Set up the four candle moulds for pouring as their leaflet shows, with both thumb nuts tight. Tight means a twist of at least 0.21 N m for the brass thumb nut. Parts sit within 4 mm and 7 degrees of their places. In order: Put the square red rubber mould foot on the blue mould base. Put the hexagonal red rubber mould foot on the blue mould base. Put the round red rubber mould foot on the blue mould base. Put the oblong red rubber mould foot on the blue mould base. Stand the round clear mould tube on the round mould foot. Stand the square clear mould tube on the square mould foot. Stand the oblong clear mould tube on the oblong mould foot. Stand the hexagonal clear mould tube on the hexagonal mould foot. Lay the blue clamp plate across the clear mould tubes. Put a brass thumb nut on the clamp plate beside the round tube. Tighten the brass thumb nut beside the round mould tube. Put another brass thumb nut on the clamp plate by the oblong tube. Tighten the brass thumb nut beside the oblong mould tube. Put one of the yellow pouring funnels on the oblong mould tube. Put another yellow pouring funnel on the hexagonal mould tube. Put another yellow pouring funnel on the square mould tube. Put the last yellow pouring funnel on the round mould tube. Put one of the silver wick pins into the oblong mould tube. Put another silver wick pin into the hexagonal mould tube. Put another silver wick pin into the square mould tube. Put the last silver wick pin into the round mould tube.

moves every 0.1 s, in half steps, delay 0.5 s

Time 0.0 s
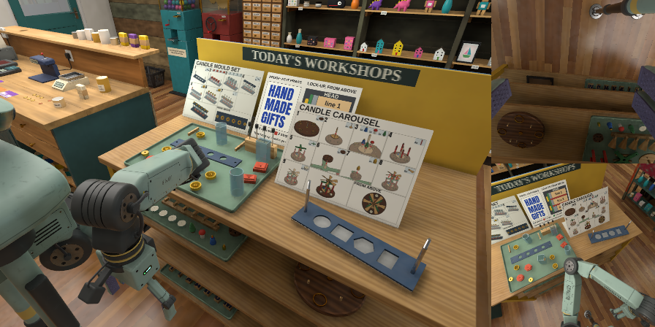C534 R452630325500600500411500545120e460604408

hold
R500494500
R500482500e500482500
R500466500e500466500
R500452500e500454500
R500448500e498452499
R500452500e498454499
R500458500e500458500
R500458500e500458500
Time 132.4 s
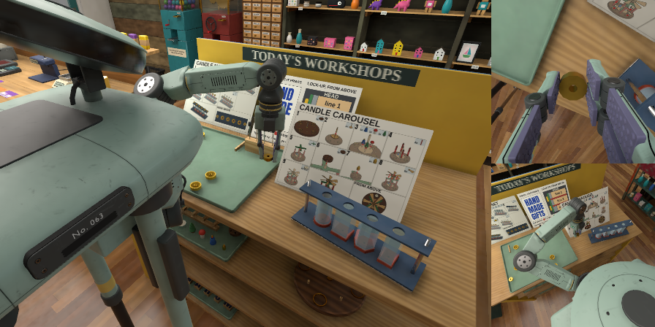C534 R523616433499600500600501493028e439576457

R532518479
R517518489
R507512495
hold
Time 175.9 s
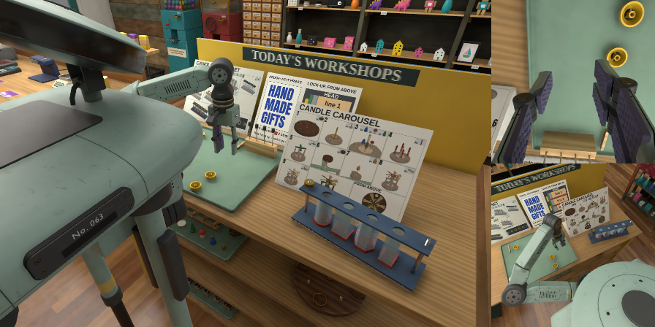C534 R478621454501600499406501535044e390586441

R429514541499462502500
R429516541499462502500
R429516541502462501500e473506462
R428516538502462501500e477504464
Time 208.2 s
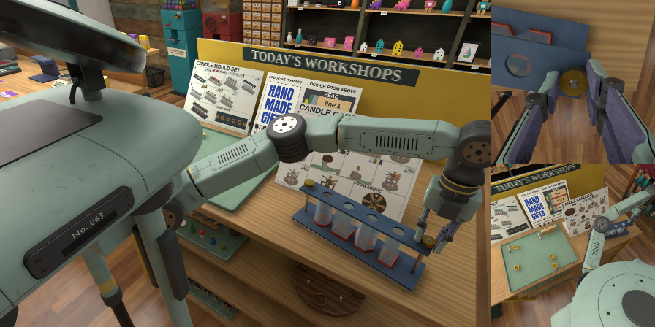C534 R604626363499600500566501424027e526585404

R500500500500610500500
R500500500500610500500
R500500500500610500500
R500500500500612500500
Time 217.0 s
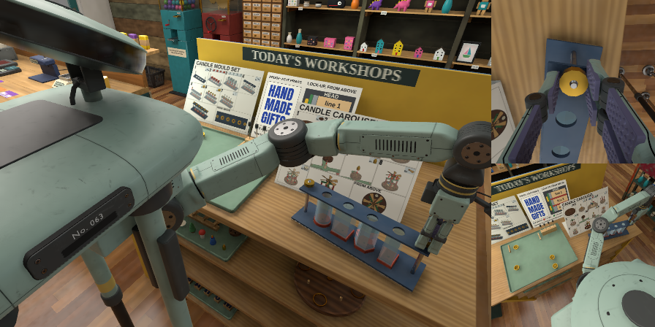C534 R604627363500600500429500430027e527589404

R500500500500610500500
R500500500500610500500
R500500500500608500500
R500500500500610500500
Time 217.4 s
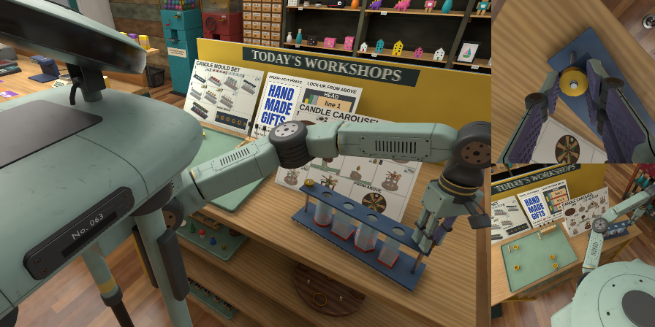C534 R604627363500600500400500502027e527590404

R499500502500608500500
R499500502500610500500
R499500502500610500500
R500500500500610500500
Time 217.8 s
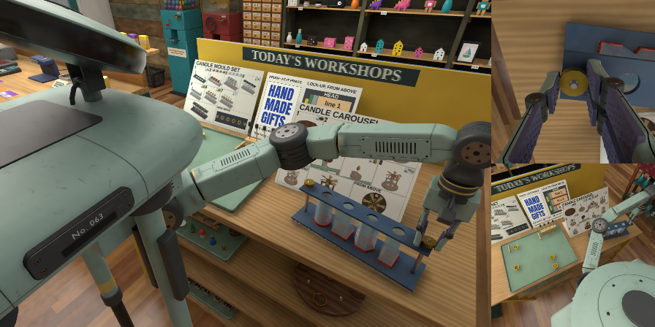C534 R604627363500600500433500574027e528591404

R500500500500580500500
R502500501500538500500
hold
hold
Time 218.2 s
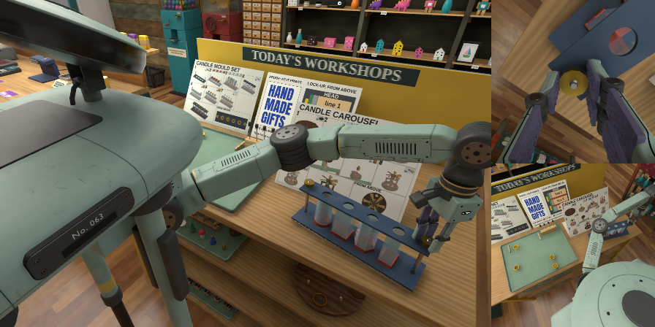C534 R604627363500600500506500600027e528592404

R502500501500500500514
R502500501500500500510
hold
hold
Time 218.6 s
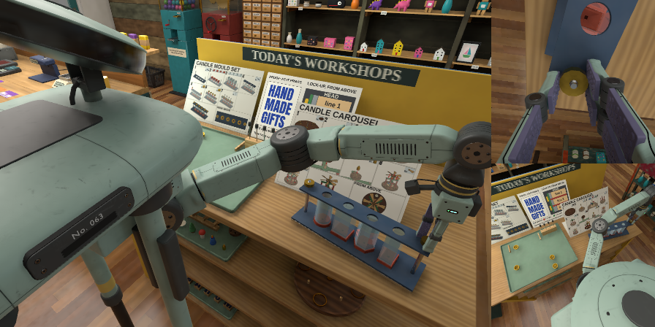C534 R604627363500600500542500591027e528593404

hold
R500500500500490500500
R500500500500474500500
R500500500501446498500
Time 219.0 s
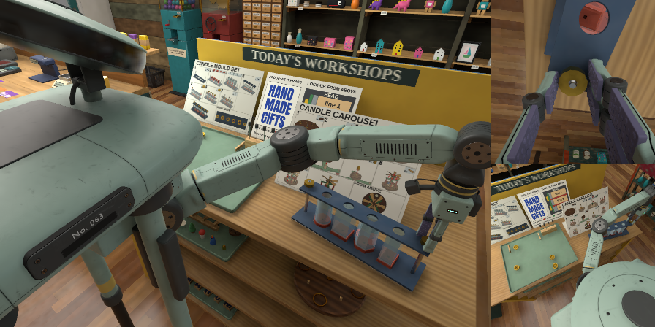C534 R604627363500600500542500591037e528593404

R500500500501418498500
R500500500498396499500
R500500500498390499500
R499500502500390500500
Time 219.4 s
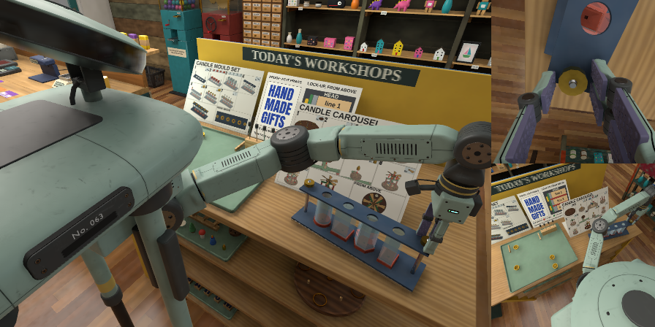C534 R604627363500600500534500594037e528593404

R500500500500392500500
R500500500499390502500
R500500500499388502500
R500498500500390500500
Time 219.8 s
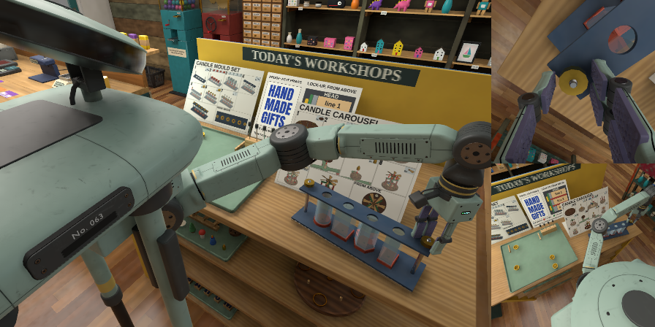C534 R604627363501600500466500594037e528592405

R500500500501390498500e502500501
R500500500500392500500
R500502500500390500500
R500500500500392500500
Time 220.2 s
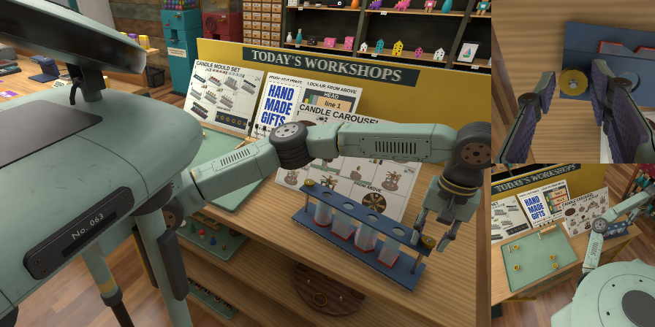C534 R604627363500600500409500541037e527590404

R499498502500390500500
R499500502500392500500
R500500500500390500500
R500500500500390500500
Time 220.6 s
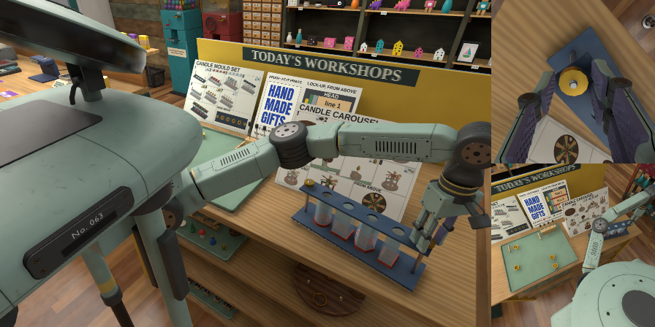C534 R604627363500600500407500463037e527590404

R500498500500392500500
R500500500500390500500
R500500500500388500500
R500500500500390500500
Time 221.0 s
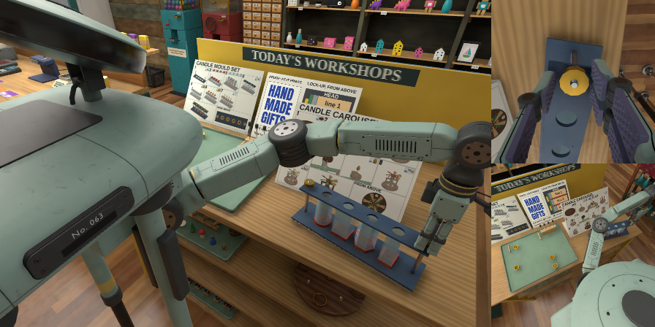C534 R604627363500600500462500407037e527588404

R499500502500390500500
R498500499500392500500
R500500500500390500500
R500500500500392500500
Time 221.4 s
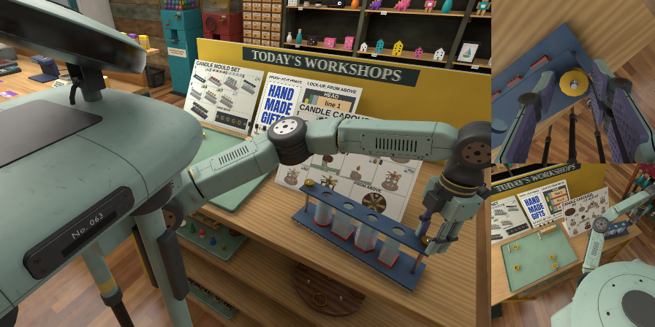C534 R604627363500600500540500408037e526587404

R500500500500392500500
R500500500500392500500
R499500497500392500500
R500500500500416500500
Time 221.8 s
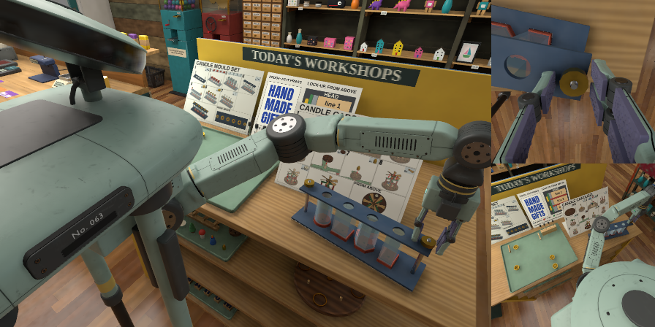C534 R604627363500600500594500465037e525585404

R500500500500462500500
R500500500500490500500
hold
R500500500500500500480
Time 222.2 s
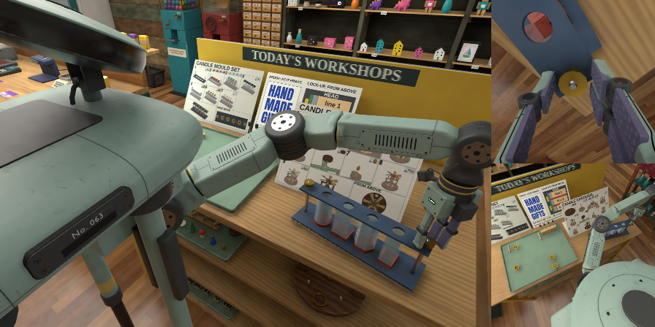C534 R604627363500600500590500543037e525582404

hold
hold
hold
hold
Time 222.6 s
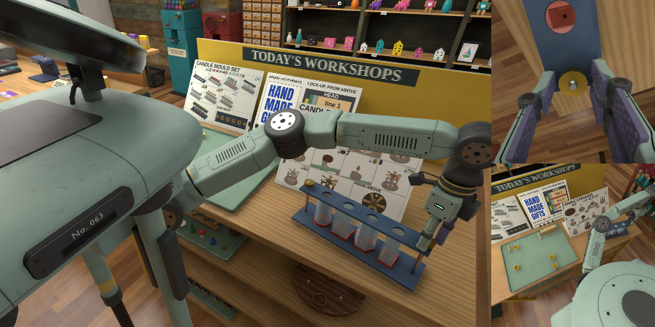C534 R604627363500600500581500558037e524582403

hold
hold
hold
hold
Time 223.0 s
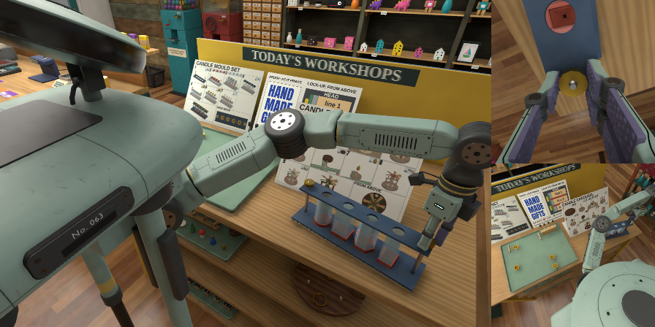C534 R604627363500600500581500558027e524582403

R500500500500510500500
R500500500500526500500
R500500500500552500500
R500500500500580500500
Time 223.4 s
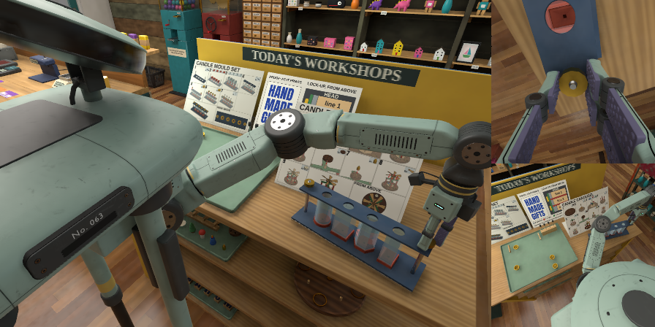C534 R604627363500600500581500558027e524582403

R500500500500598500500
R500500500500602500500
R498500499500604500500
R498500499500604500500
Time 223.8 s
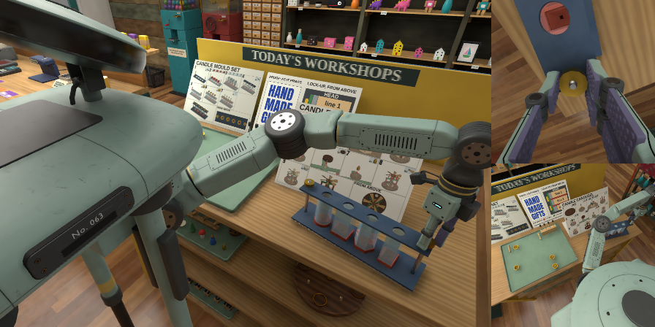C534 R604627363500600500591500542027e525582404

R498500499500604500500
R499500502500604500500
R499500502500602500500
R499500502500602500500
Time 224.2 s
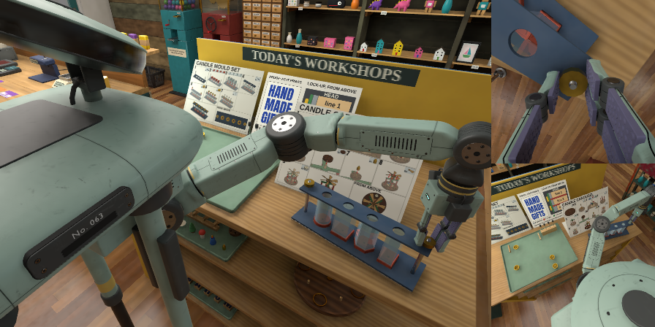C534 R604627363500600500595500470027e525585404

R499500502500604500500
R499500502500602500500
R499500502500588500500
R499500502500570500500
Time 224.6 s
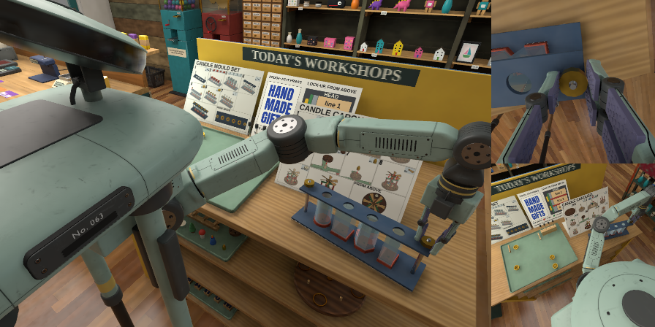C534 R604627363500600500549500413027e526586404

R499500502500556500500
R499500502500552500500
R499500502500552500500
R499500502500552500500
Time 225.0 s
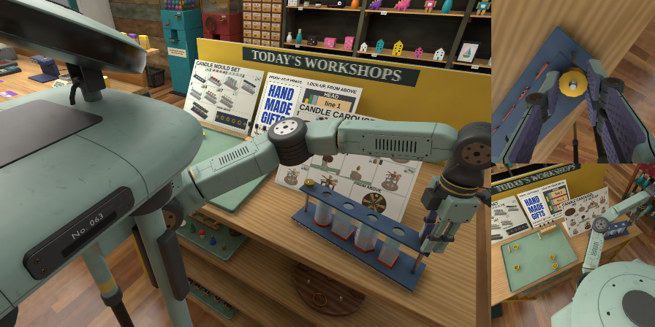C534 R604627363500600500480500402027e527588404

R499500502500544500500
R501500503500530500500
R501500503500520500500
R501500503500518500500
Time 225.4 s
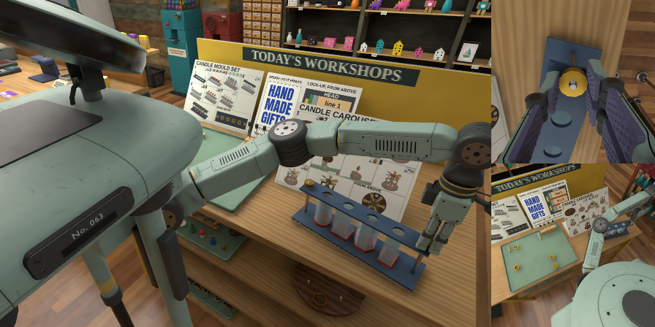C534 R604627363500600500440500420027e527589404

R501500503500516500500
R501500503500518500500
R501500503500518500500
R501500503500518500500
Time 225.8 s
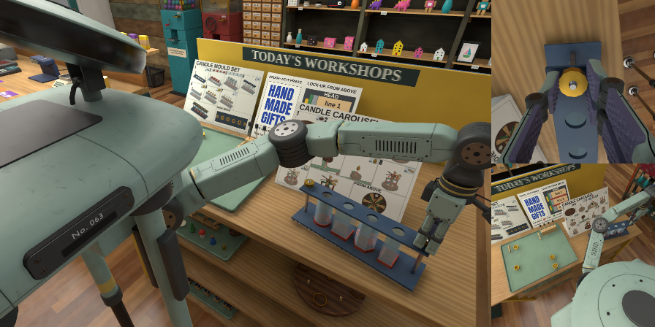C534 R604627363500600500425500433027e527589404

R501500503500516500500
R501500503500516500500
R501500503500518500500
R501498503500518500500
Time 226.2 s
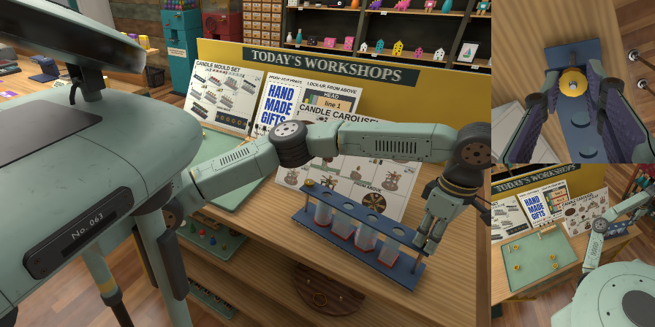C534 R604627363500600500418500443027e527589404

R501498503501518498500
R501498503501518498500
R501498503501518498500
R501498503501518498500
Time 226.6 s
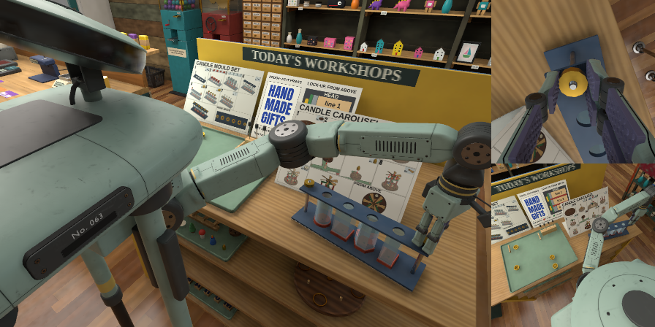C534 R604627363500600500411500454027e527590404

R501498503501518498500
R501498503501516498500
R501498503501518498500
R501498503501518498500
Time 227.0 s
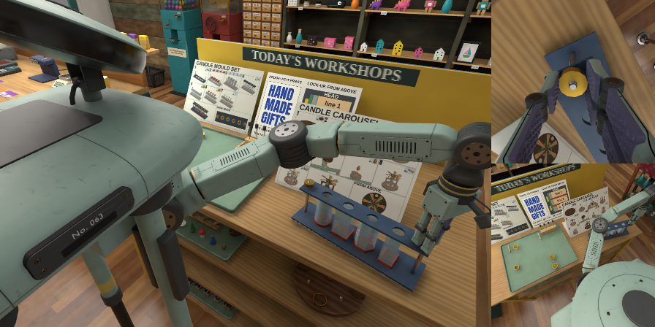C534 R604627363500600500406500467027e527590405

R501498503501518498500
R501498503501518498500
R501498503501518498500
R501498503501518498500
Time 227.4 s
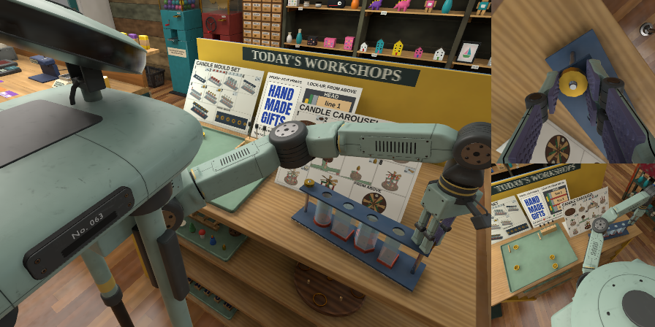C534 R604627363500600500403500477027e527590405

R501498503501518498500
R501498503501518498500
R501498503501518498500
R501498503501518498500
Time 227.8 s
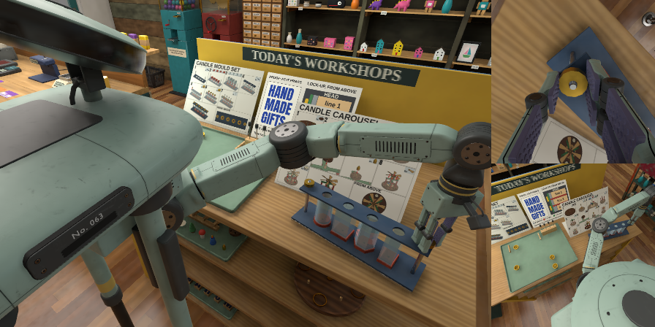C534 R604627363500600500401500489027e527590405

R501498503501518498500
R501498503501518498500
R501498503501518498500
R501498503500518500500
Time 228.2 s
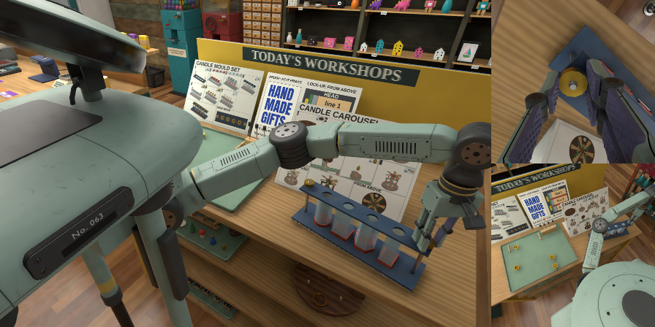C534 R604627363500600500400500502027e527590405

R501498503500518500500
R501498503501518498500
R501498503501518498500
R502498501501520498500
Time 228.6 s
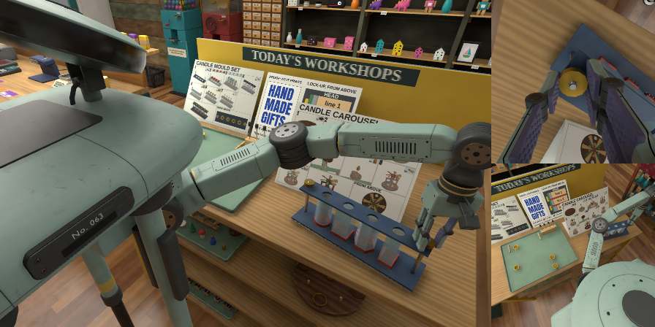C534 R604627363500600500401500514027e527591405

R502498501500520500500
R502498501500518500500
R500500500500498500500
hold
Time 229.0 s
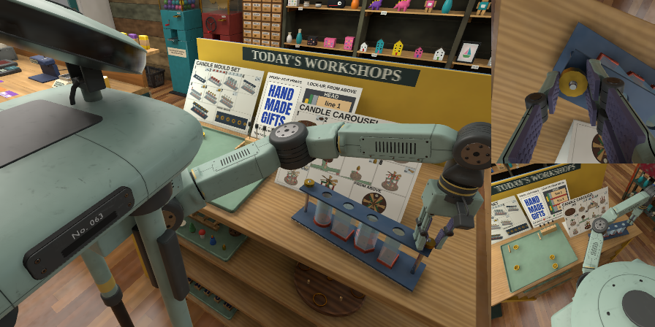C534 R604627363500600500403500525027e527591405

hold
hold
hold
R500500500500496500517
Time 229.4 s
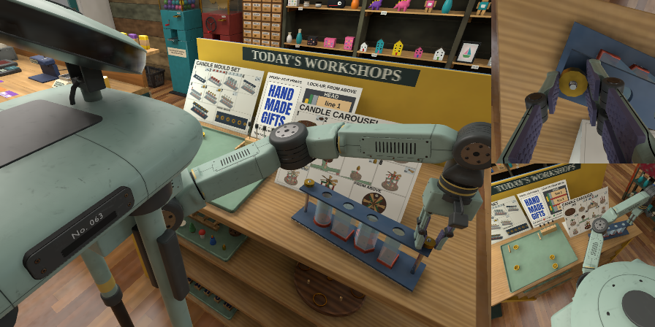C534 R604627363500600500406500533027e528591405

hold
hold
hold
hold
hold
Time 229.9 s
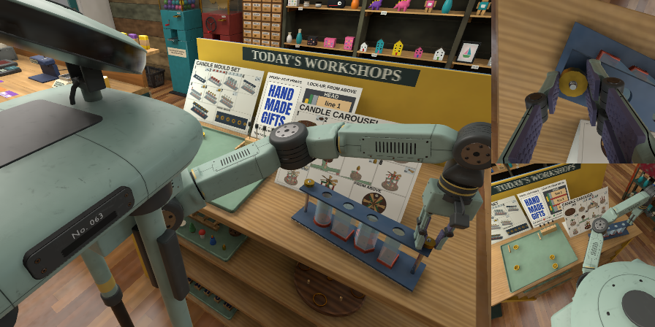C534 R604627363500600500405500532027e527591404

hold
hold
hold
hold
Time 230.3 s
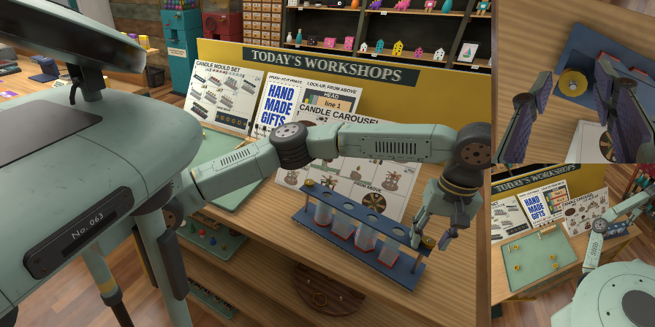C534 R604627363500600500405500531044e527591405

R500496500
R500494500
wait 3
R499482502
R495464504500498500500
R479454518501492498500
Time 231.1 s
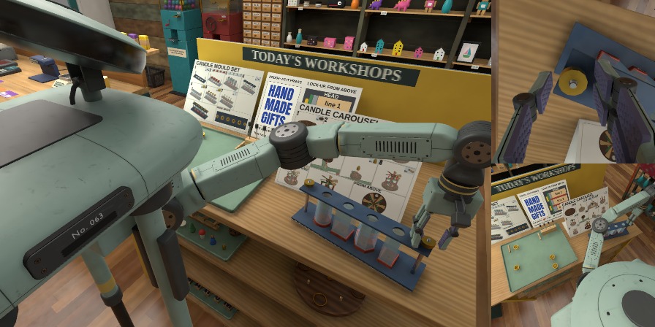C534 R604626363500600500405500531044e527590404

R462456536500486500500
R444464556500480500500
R429476566500476500500
R421484573499472502500
R420486574499472502500
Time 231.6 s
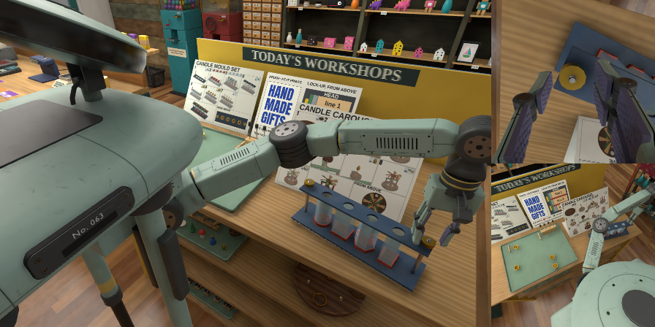C534 R603621363500600500404500529044e526587405

R422492574499472502500
R423496572501472503500
R421500575500472504500
R423504572499474502500
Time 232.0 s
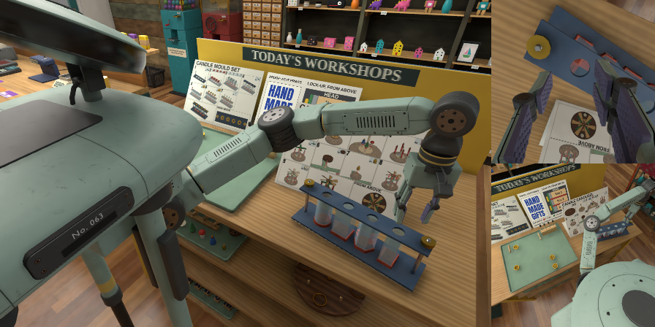C534 R590615375501600500401501515044e516584423

R421508573499472502500
R421512573499472502500
R428514568498474503500
R435516562501476503500
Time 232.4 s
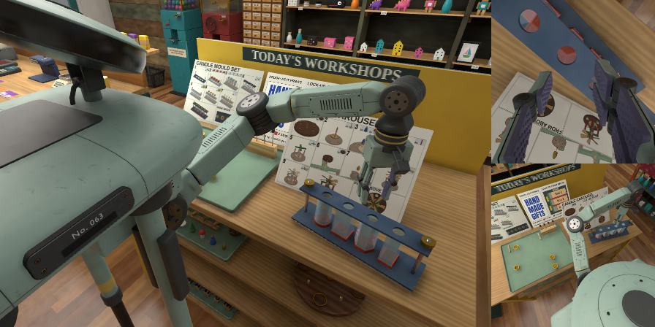C534 R574613391501600501400501494044e500582440

R444518551501480503500
R455520539499484502500
R470520529499490502500
R483516518499494502500
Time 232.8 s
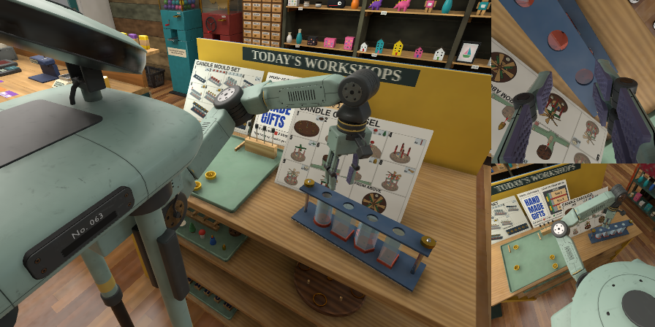C534 R555615407501600500404501472044e483584452

Re497512505
R497504501
R500500500
hold
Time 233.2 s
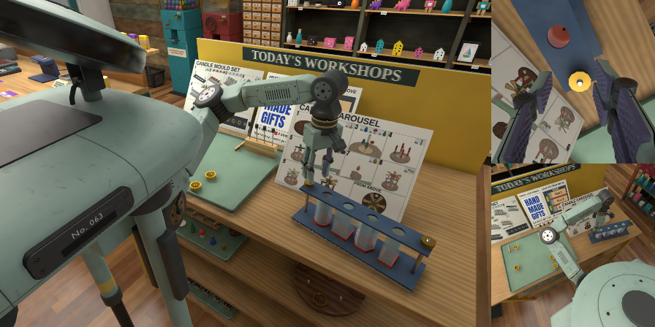C534 R546619416501600500408501461044e471587458

hold
hold
R500502500
R500504500
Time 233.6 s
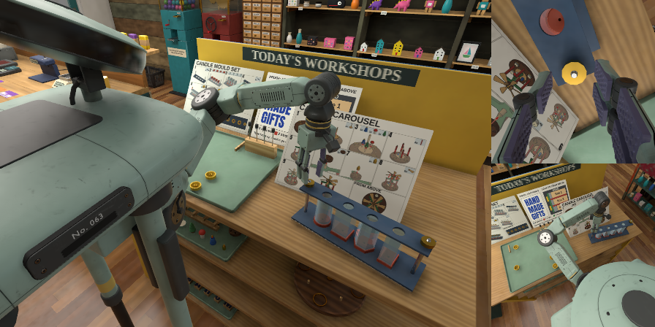C534 R545621417500600500408500460044e470588459

hold
hold
hold
R500512500e491488500
R500526500502502501500e483480497
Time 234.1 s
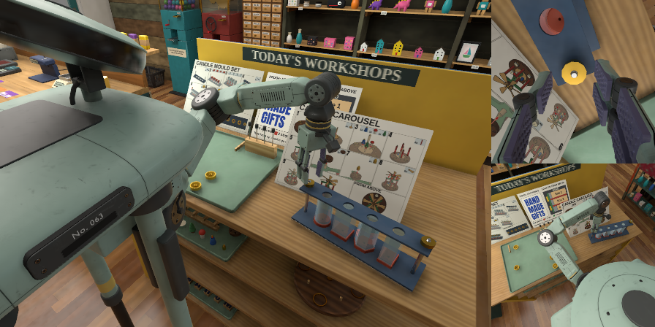C534 R545621417500600500408500460044e470588459

R497528501502504501500e487488499
R498522499
R500512500
R500508500
R500504500
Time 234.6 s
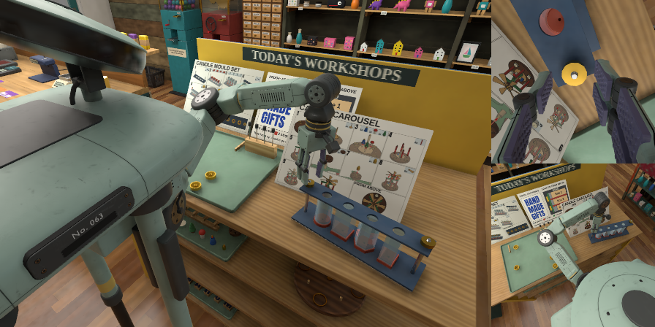C534 R545623417500600500408500460044e469586459

hold
hold
R500500500498500499473
hold
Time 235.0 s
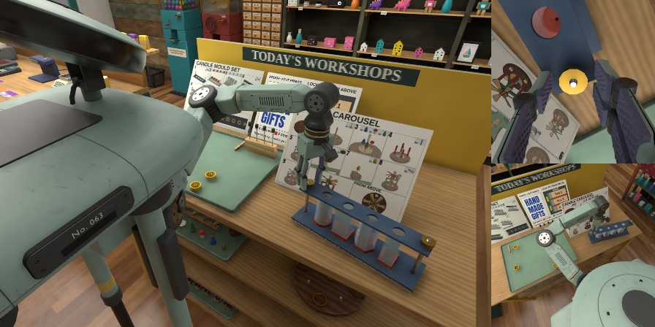C534 R545627417500600501408500462044e468587459

hold
hold
hold
hold
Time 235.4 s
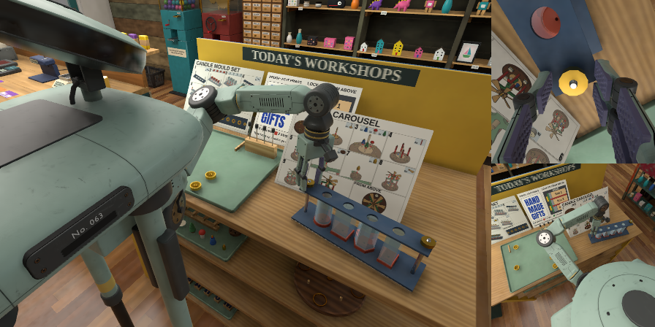C534 R545627417500600500408500462044e468587459

hold
hold
R500500500500502500500
R500500500500516500500
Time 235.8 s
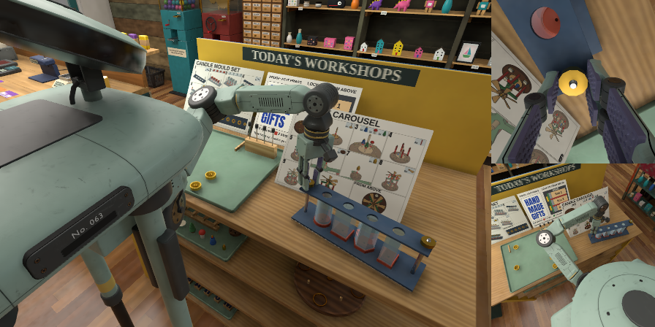C534 R545627417500600500408500462028e468587459

R500500500500532500500
R499500502500542500500
R500500504500546500500
R500500500500496500500
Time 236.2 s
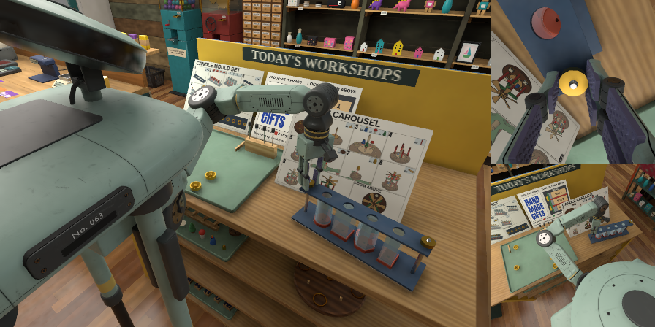C534 R545627417500600500407500462027e468587459

R500500500
hold
hold
hold
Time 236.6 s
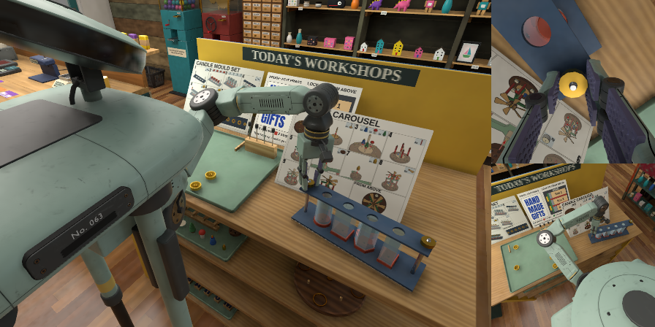C534 R545627417500600499401500486027e469590460

R499500502500498500517
hold
hold
hold
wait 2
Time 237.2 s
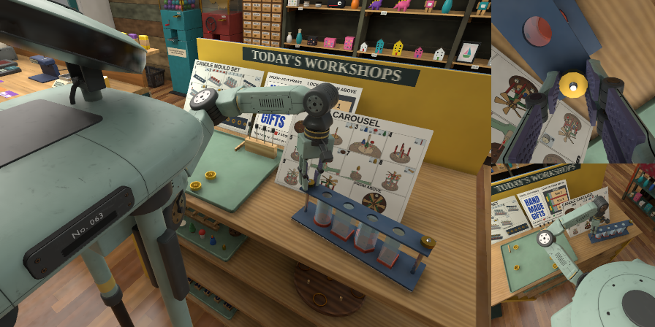C534 R545627417500600499402500478027e468589460

hold
hold
hold
hold
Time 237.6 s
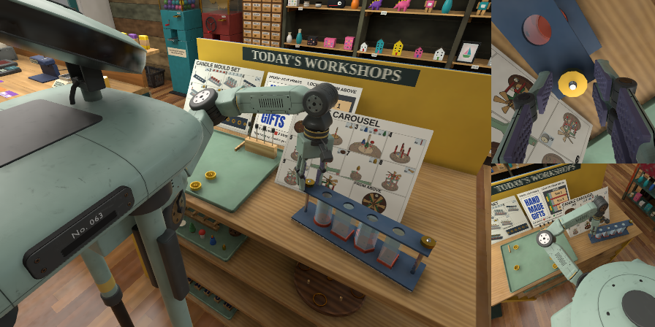C534 R545627417500600499403500477044e468589460

R501494498
hold
R498496499
hold
R500500500
R500498500500500500510
R499486502502500501500
R495468504
